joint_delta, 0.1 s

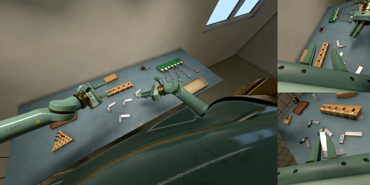R joints -12 32 -2 108 -117 62 -63, 379 -213 109, 46 72 -52, 71 -65 -26, 15. L joints 74 40 -102 118 11 -27 -140, 435 -13 252, 45 -79 -41, -83 -20 -52, 40. Torso joints 433. Camera 99 -33 656, 48 -25 -84, -47 -88 0

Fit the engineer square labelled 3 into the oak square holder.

R583524461453548584457485 L490469481460446530453500 T499
